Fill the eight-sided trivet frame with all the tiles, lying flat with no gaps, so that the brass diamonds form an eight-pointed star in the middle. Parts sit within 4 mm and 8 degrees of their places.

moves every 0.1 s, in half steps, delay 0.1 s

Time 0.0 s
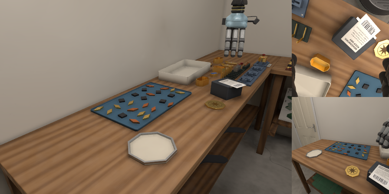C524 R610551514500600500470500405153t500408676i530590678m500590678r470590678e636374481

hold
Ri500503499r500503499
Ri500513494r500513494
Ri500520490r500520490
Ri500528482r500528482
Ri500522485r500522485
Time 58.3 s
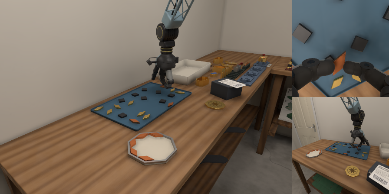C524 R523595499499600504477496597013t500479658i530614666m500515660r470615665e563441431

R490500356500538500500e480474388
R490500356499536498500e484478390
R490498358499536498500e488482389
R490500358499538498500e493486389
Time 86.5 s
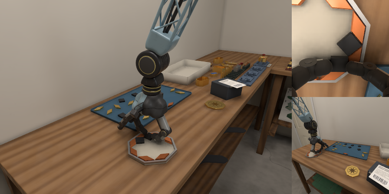C524 R500606404495600505421493561022t500475659i530613666m500519660r470613666e556437375

Rt500500499m500499500
R501498502t500499500m500501500
R501496502
R500488500t500498500m500502500
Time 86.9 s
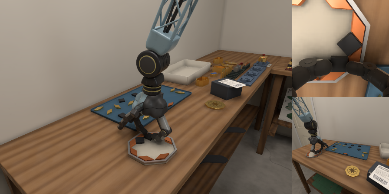C524 R500606404494600504421493561022t500474658i530613666m500519660r470613666e556436376

R501478504t500496500i500506496m500506500r500505496
R505464526500506500500t500493500i500509494m500509500r500508494
R508458551500514500500t500491500i500509493m500511500r500509493
R511460576500520500500t500494500i500505495r500507495
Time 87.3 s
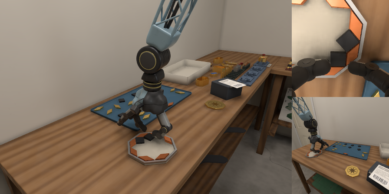C524 R500600407494600505423492563033t500470658i530620661m500526660r470619662e559432378

R514470589500522500500t500497500i500504497r500504497
R515482608500526500500i500503497r500502498
R517492624500532500500i500504496
R518500636500534500500i500502498r500501499
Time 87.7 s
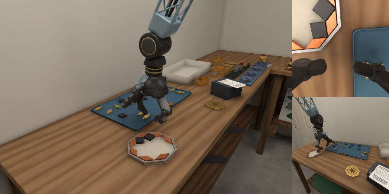C524 R503595426495600506435492575044t500465658i530623658m500532660r470623659e560430388

R518500636500534500500
R519500637500534500500r500503497
R521500636500536500500r500504496
R521500636502536499500e489530556
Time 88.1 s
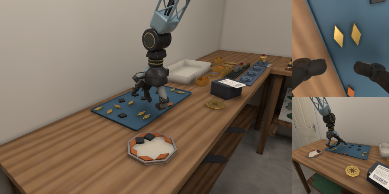C524 R507595453496600506455493589044t500465658i530625657m500532660r470622660e559434402

R519498637503534500500r500503497e489532553
R518500636503534500500
R518500636501534502500
R519502630500532500500
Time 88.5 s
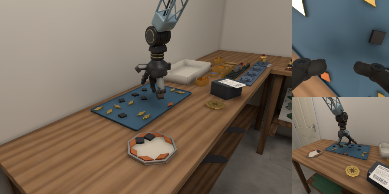C524 R511595481498600507478493597044t500465658i530625657m500532660r470620661e557441414

R517504621500530500500r500503497
R515514601503526500500
R512522581503522500500
R508524558501514502500r500503497
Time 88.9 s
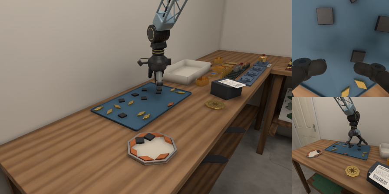C524 R514597504500600507498493600044t500465658i530625657m500532660r470619662e556450426

R506520542501510502500r500503497
R502510523r500503497
Rr500507494
hold
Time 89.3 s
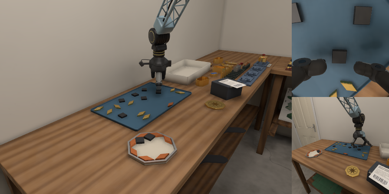C524 R515601512500600508504492600044t500465658i530625657m500532660r470617663e555454430

hold
hold
R500512500500502500500t500505500m500496500
R500524500t500507500m500495500
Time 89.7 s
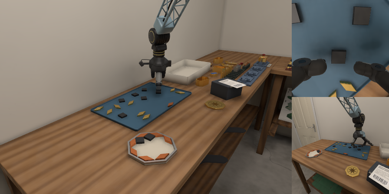C524 R515600512500600508504492600044t500466658i530625657m500532660r470625657e555454430

R500532500m500495500
R500526500m500495500
R503518500t500503500m500495500
R501512502m500495500
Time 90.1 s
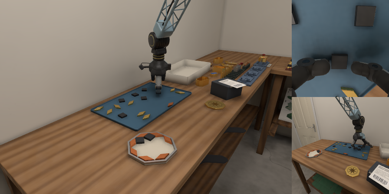C524 R515606512500600508505492600031t500472658i530625657m500526660r470625657e554457431

Rt500503500m500495500
Rt500503500m500495500
Rt500504500m500495500
Rt500504499m500495500
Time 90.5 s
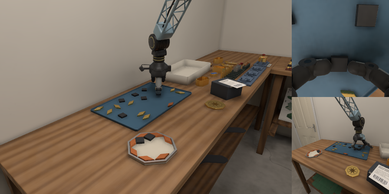C524 R516607512500600508505492600023t500474659i530625657m500521660r470625657e554458432

Rt500500499m500499499
Rt500500498i500497503m500497498r500498502
Ri500493506r500496503
Rt500502499m500496499r500495504
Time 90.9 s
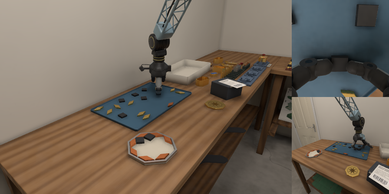C524 R516607512500600508505492600022t500475658i530624657m500520660r470625657e554458432

Ri500496503m500497499r500496503
R500494500i500496503r500494505
R500482500i500496503r500494505
R499468486e501478477
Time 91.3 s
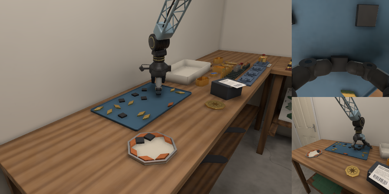C524 R516607512500600508505492600022t500474658i530617663m500519660r470618663e554457431

R499454461
R497452435500498500500i500498501r500499500
R495456419500496500500
R495472402499496498500
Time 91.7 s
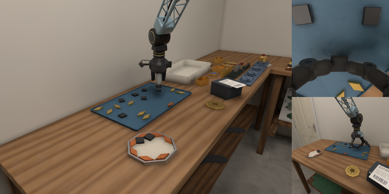C524 R515598503499600508504492600022t500475658i530614666m500519660r470613666e556447422

R494486380499494498500r500499500
R494496363499494498500
R494500358500494500500
R494500358500494500500
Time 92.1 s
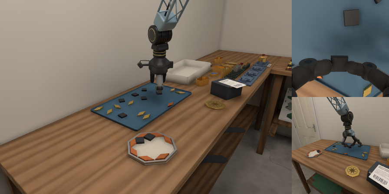C524 R514595478499600508500492600022t500475658i530613666m500519660r470612666e556439406

R492500357499494498500e502476404
R492500357499494498500
R492502357499494498500
R493500359500494500500
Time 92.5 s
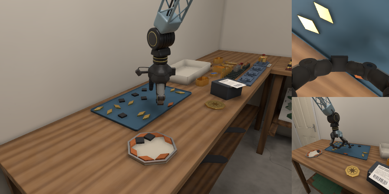C524 R512595450499600508496492600022t500475658i530613666m500519660r470612666e558434387

R494498358500494500500
R494500360499494498500
R494506370499494498500
R493516389499494498500
